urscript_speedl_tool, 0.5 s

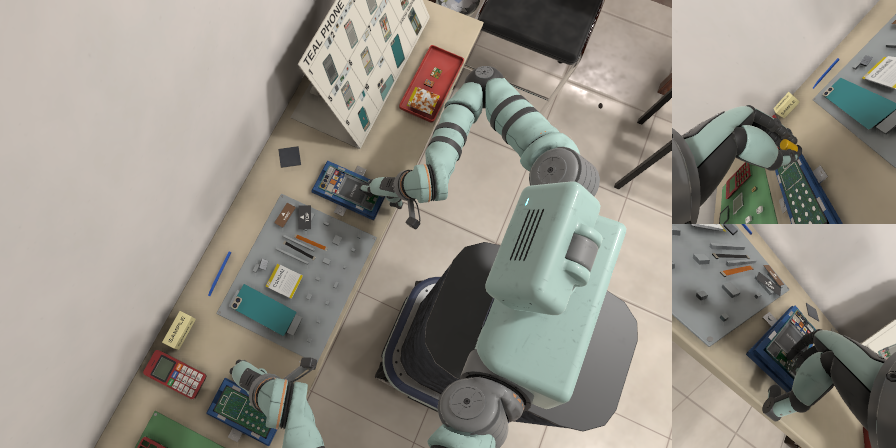R 103 1242 438, 4 100 -3, -90 5 43, 27, tips 13 12 90, 13 67 92, 5 36 62. L -163 1137 41, 0 100 0, 90 0 -43, 5, tips 12 -31 104, 22 -48 106, 5 -47 105. Base. Camera 1257, 0 96 29, 100 0 0

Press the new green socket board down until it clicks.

speedl(in_tool([0.000, 0.000, 0.033, 0.00, 0.00, 0.00]), a=5) # right
rq_move(167) # right
set_thumb([0.000, 0.000, 0.000]) # right
set_index([0.000, 0.000, 0.000]) # right
set_middle([0.000, 0.000, 0.000]) # right
speedl(in_tool([0.000, 0.001, 0.000, 0.00, 0.00, 0.00]), a=5) # left
rq_move(255) # left
set_thumb([0.000, 0.000, 0.000]) # left
set_index([0.000, 0.000, 0.000]) # left
set_middle([0.000, 0.000, 0.000]) # left
set_base([0.000, 0.000, 0.000])
